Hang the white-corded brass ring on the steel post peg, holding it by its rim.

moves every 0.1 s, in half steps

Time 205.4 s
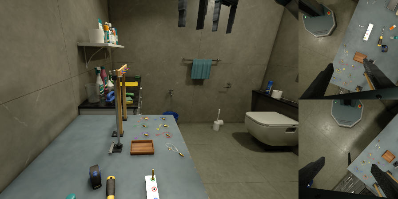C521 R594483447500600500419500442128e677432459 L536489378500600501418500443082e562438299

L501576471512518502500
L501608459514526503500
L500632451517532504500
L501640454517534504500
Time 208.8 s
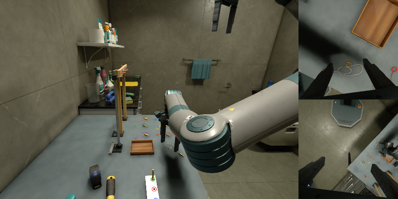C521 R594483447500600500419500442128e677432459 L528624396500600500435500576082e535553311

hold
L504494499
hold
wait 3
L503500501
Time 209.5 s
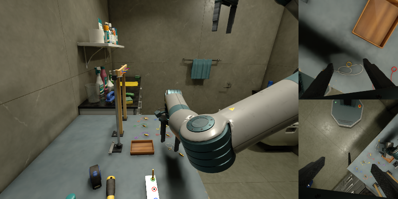C521 R594483447500600500419500442128e677432459 L528624396500600500435500576082e535553311

L503502501
L503506501
L502508499
L502510499
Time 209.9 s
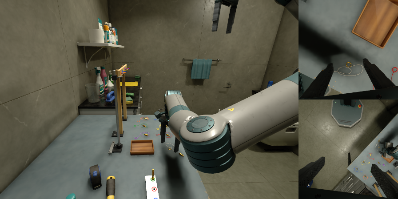C521 R594483447500600500419500442128e677432459 L528625396500600500435500576082e535553311

L502510499
L502510499
L502508499
L502508499
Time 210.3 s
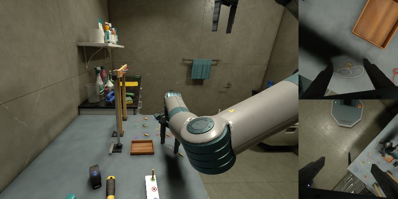C521 R594483447500600500419500442128e677432459 L528627396500600500435500576082e535554311

L502508499
L502508499
L502508499
L502508499
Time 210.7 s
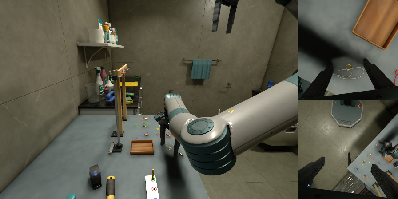C521 R594483447500600500419500442128e677432459 L528629396500600500435500576082e535555311

L502506499
L502506499
L503506501
L502498499
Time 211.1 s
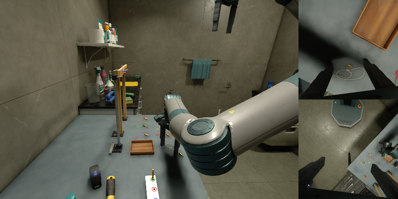C521 R595482447500600500419500442128e677432459 L528630396500600500435500576082e536555311

hold
hold
hold
hold
hold
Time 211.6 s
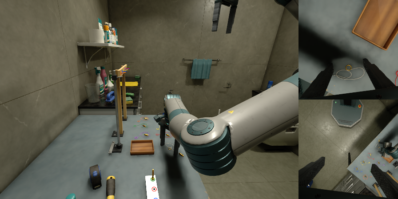C521 R594483447500600500419500442128e677432459 L528630396500600500435500576082e535555311

L502498499500500500460
L504498500500500500460
L504498500500500500460
L503500501501500502490
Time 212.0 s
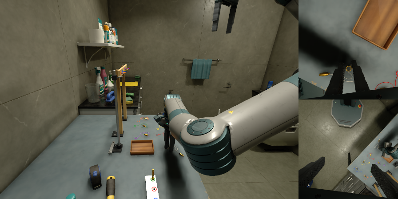C521 R594483447500600500419500442128e677432459 L528630396500600500435500576021e535555311

L502498499501500502490
L502498499501500502469
hold
hold
hold
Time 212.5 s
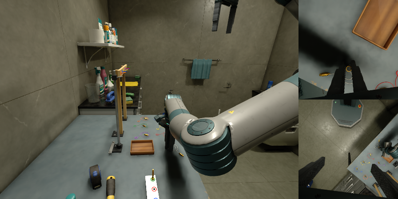C521 R594483447500600500419500442128e677432459 L528629396500600500435500576015e536555311

hold
L503484501
L502468499
L504434499501502502500
L509404494500504504500
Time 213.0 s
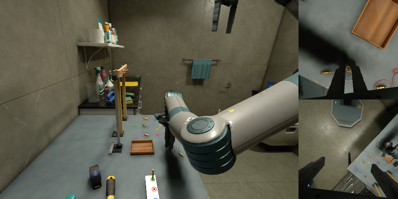C521 R594483447500600500419500442128e677432459 L528625396499600500435499576015e535553311

L515372490497506510500
L519354484497508514500
L524342480497510519500
L527338476496512523500
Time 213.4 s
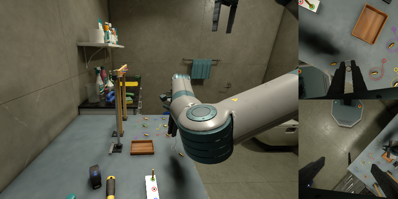C521 R594483447500600500419500442128e677432459 L531602394491600500439495579015e532544309

L530338473494512524500
L530342473494512524500
L527366476494512522500e480446530
L523390482495510519500e479430523
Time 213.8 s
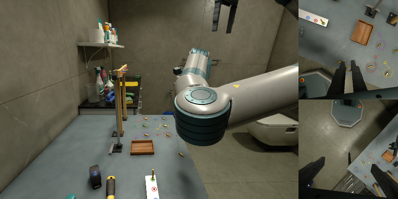C521 R594483447500600500419500442128e677432459 L535576389477597500446488583015e529536312

L519408484495508515500e482414514
L518418486495508515500e483406507
L518422486495508515500e487404505
L517428489496508517500e490408508
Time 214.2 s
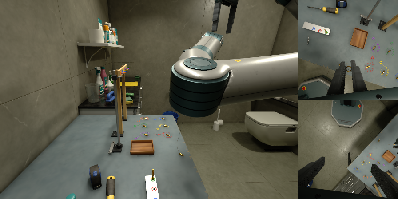C521 R594483447500600500419500442128e677432459 L538561387467594498452485586015e526520314

Re494504500 L515430490496508517500e496410510
L512434493495508519500e497412514
L509438494493510520500e501412519
L504442499492512523500e504412522
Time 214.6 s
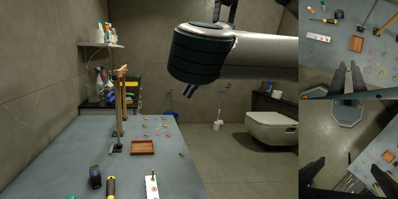C521 R594483447500600500419500442128e677432459 L540550385457590498458482589015e525505317

L498446501491512525500e504418522
L490448502491512525500e508424520
L480450504491510525500e510428515
L468452506491510525500e510440509
